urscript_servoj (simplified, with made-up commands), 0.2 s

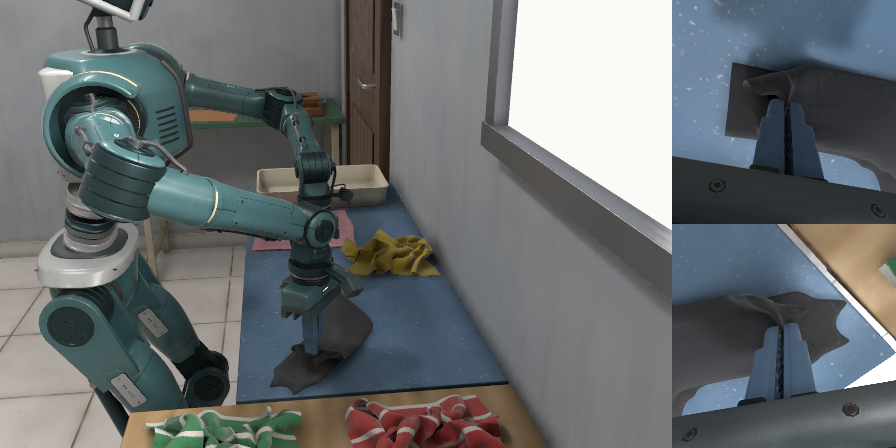R joints 100 76 -125 112 -98 65 -109, 370 -380 860, 0 0 -100, -56 -83 0, 3. L joints 78 1 -99 84 78 -79 108, 403 -77 859, 1 -1 -100, 39 -92 1, 3. Torso joints 416. Base. Camera 314 -1292 1428, 10 93 -37, 99 -11 -2
right: servoj([1.7466, 1.3283, -2.1885, 1.9513, -1.7038, 1.1429, -1.9092])
right: rq_move(249)
left: servoj([1.3670, 0.0224, -1.7302, 1.4670, 1.3690, -1.3785, 1.8809])
left: rq_move(249)
set_torso([0.416])
set_base([0.000, 0.000, 0.0000])

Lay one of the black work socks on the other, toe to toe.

right: servoj([1.6504, 1.3619, -2.1976, 1.9927, -1.7963, 1.0699, -1.8650])
right: rq_move(242)
left: servoj([1.3175, 0.0335, -1.7876, 1.5242, 1.3112, -1.3335, 1.9472])
left: rq_move(243)
set_base([0.000, 0.000, 0.0001])
